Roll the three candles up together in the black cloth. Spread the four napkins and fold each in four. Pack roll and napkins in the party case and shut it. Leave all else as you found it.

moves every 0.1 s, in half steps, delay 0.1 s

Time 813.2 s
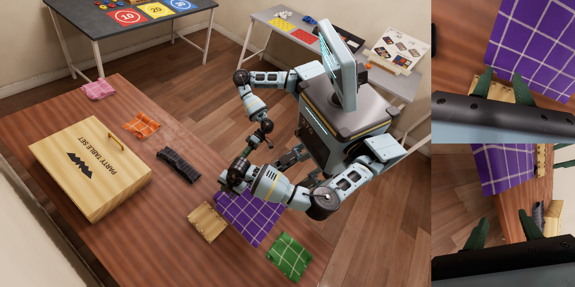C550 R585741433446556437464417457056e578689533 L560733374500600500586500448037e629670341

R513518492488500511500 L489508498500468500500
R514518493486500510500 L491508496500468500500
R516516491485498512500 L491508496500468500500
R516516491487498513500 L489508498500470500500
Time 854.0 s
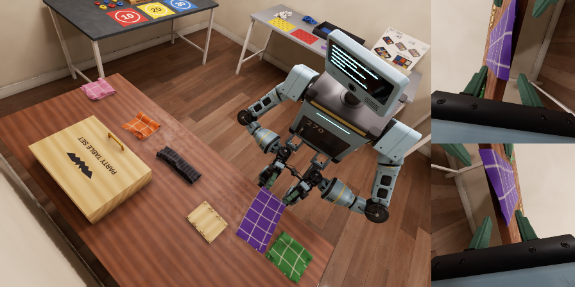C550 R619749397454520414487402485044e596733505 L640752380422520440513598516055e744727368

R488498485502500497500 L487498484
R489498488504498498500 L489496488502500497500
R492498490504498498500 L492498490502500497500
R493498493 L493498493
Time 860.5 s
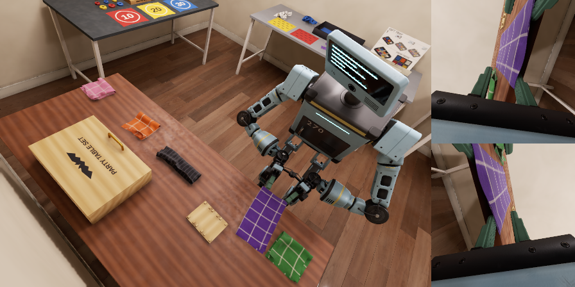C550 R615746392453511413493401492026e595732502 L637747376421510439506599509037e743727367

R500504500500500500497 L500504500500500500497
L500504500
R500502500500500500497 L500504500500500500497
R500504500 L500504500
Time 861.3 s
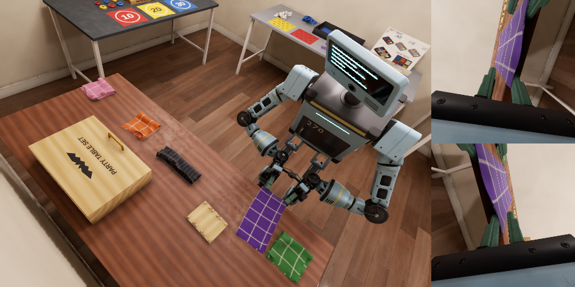C550 R615748392453511413493401492014e596733502 L637748376421510439506599508025e743727367

R502504501500500500497 L500504500500500500497
L500504500
R500502500500500500497 L500504500500500500497
R500504500 L500504500
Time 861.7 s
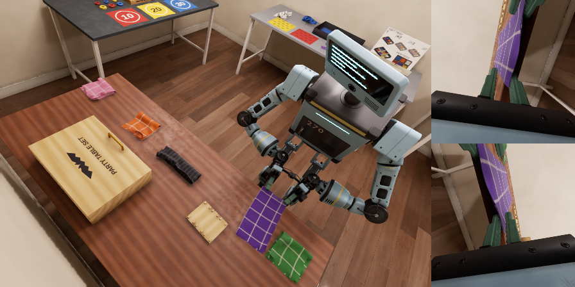C550 R616748393453511413493401492006e596733503 L637749376421510439506599508019e743727367

R500502500500500500497 L500502500500500500497
hold
L500500500500500500497
hold
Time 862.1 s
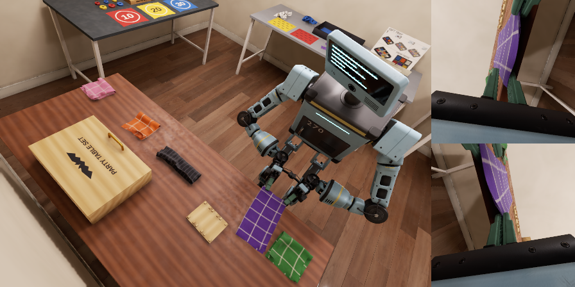C550 R616749393453511413493401492002e596733503 L637750376421510439506599508013e743728368

L500500500500500500497
R500500500500500500506
R500500500500500500490 L500500500500500500489
hold
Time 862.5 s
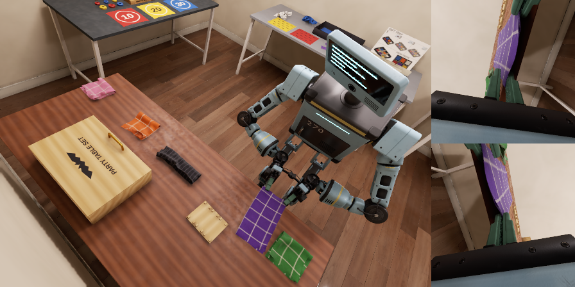C550 R616749393453511413493401492002e596733503 L637750376421510439506599508004e743728368

hold
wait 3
R500498500 L500498500501500498500
R500496500 L500494500
R498490499504500498500 L498490499502500497500
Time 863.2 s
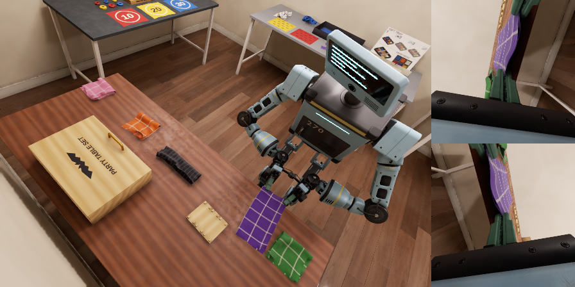C550 R616748393453511413493401492002e596733503 L637749376421511439507599509002e743727368

R498486499505500496500 L498488499505500496500e495492489
R498482499505500496500 L499484497505500496500
R498482499505500496500 L498482496506500495500
R496482495506500495500 L496482495507500493500
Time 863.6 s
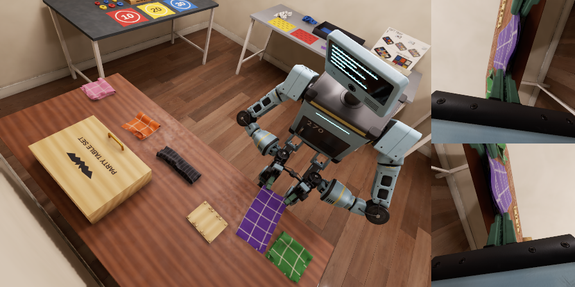C550 R615745392453516413490401488002e595732502 L637746376422516440510599513002e742726365

R496482492507500493500 L496482492507500493500
R496482492510500492500 L496482492508500491500
R496482492511500491500 L496482492511500491500
R494484491511500491500 L494484491511500491500
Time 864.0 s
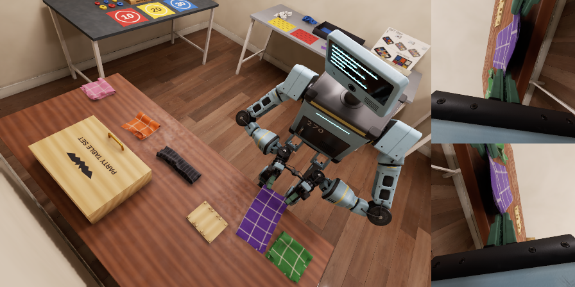C550 R615741391454523414485403482002e593731501 L636742374423524441516597518002e742724364

R492486490511500491500 L494484491510500492500
R492484490511500491500 L494484491510500492500
R494484491510500492500 L496486492511500491500
R496486492508500491500 L496486492508500491500
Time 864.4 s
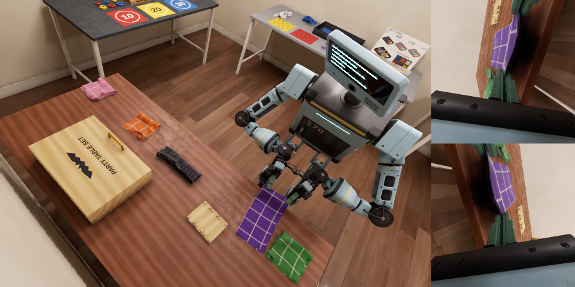C550 R613738389456533416478406474002e591730497 L634739372425533443522594526002e740722361

R496488492507500493500 L496488495507500493500
R496492495505500496500 L495490497505500496500
R499496497504500498500 L497494498504500498500
hold
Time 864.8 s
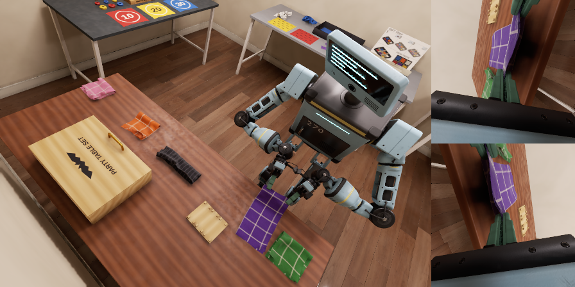C550 R612736388458539418475408469002e590729494 L634737371426539445526592531002e738720359

hold
R500498500
hold
hold
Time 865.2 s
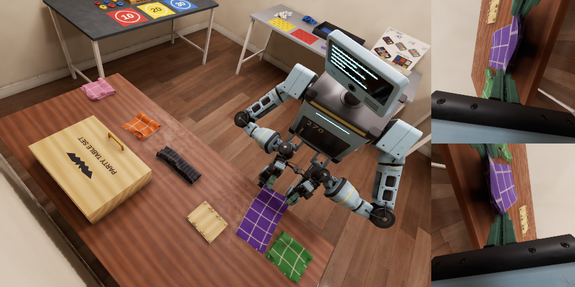C550 R612735388458540418474409469002e590728494 L634737371426540445526591531002e738720359

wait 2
R498498499501500498500 L499498497501500498500
R496496495504500498500 L498496496502500497500
R494494491506500495500e490490483 L496492492506500495500
R492492487507500493500 L492490490509500494500
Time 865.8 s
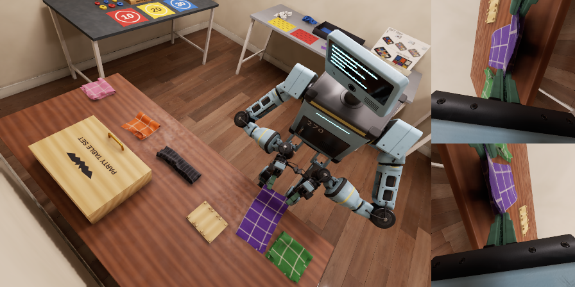C550 R612735386459542419472410467002e589727492 L633736370427543446528590533002e737719358

R490488486510500492500 L490488486510500492500
R491484484511500491500 L490486486511500491500
R490482483512502489500 L490482486512500489500
R488484482514502490500 L491482484512500489500
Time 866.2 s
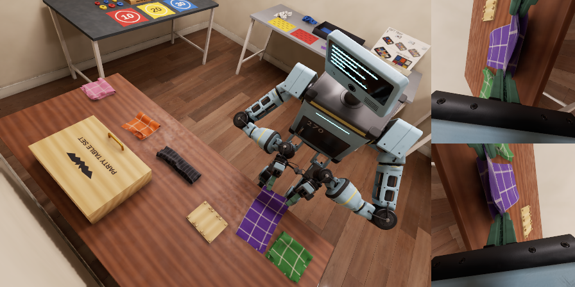C550 R610731383462551423466415460002e587725486 L631733367431552450534585540002e734716355

R488484482514500490500 L490484483512500489500e482472480
R488484482512500489500 L490484483512500489500e484472482
R490484483512500489500 L490482483512500489500e484478484
R488484482512500489500 L490484486512500489500
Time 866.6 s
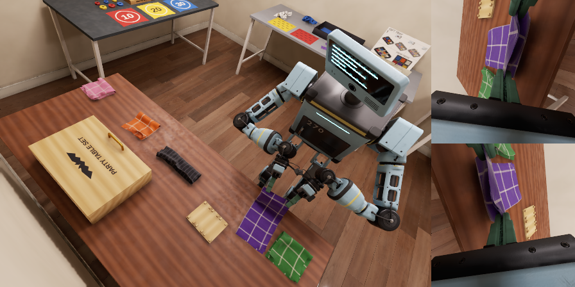C550 R607728379467561428460422452002e586721479 L629729364435562455541578548002e731710351

R488486482512500489500 L490486483512500489500
R488486482512500489500 L490488483512500489500
R486488481512502489500 L488490482512500489500
R486492478514502490500 L486490481514500490500
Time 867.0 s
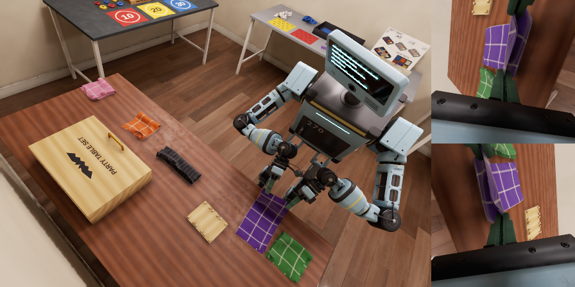C550 R605725376472569434454430446002e585718474 L627727361440570460546570554002e728707349

R486492478514500490500 L486492481515500488500
R485494480512500489500 L486492481513500487500
R485494480513500487500 L486492481512500489500
R485494480515500488500 L486492481514500490500
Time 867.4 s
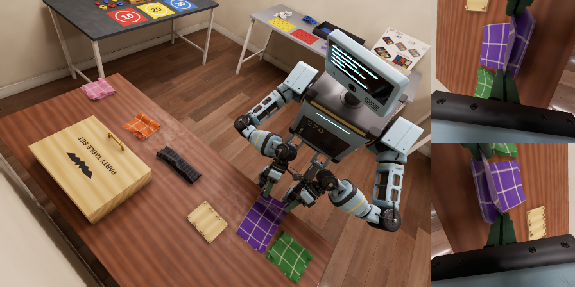C550 R602724371478578441448439439002e585715468 L624725356446578468552560561002e723704348

R487492479514500490500 L487494479515500488500
R485492480512502489500 L487494479513500487500
R485494483511500491500 L488494485511500491500
R488496485510500492500 L491494489510500492500
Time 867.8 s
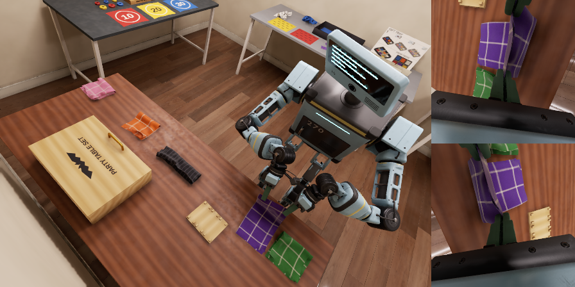C550 R599722367485586451443452433002e585709460 L621724352454586478557548567002e718699347

R492496490506500495500 L494496491506500495500
R496498495505500496500 L496498492503500495500
hold
R498498499
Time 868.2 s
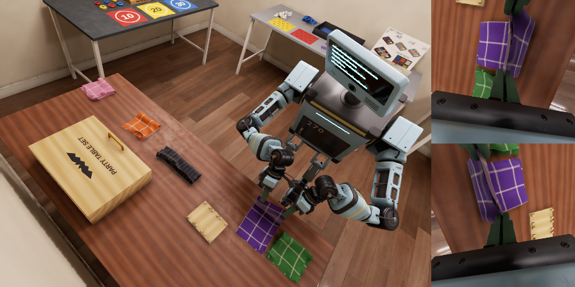C550 R598722365488588454442456431002e585707458 L620723350457588481558544569002e716698346

hold
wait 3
R502500501 L501500503 B501500500
R504500505 L504500505 B503501500
R504502508 L504500508 B505501500
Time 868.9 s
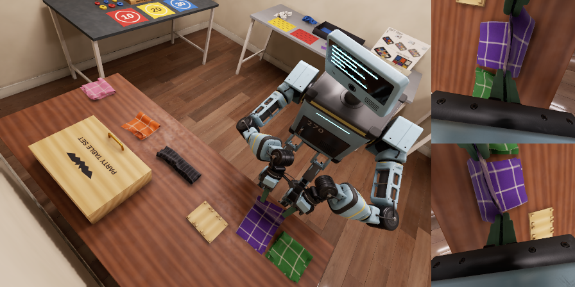C550 R598721365488588454442456431002e585707457 L620723351457588480558544568002e715698346

R505502511 L505500511 B506501500
R507502514 L507500514 B508502500
R509500518 L509500518 B509502500
R511500520 L511502520 B511503500
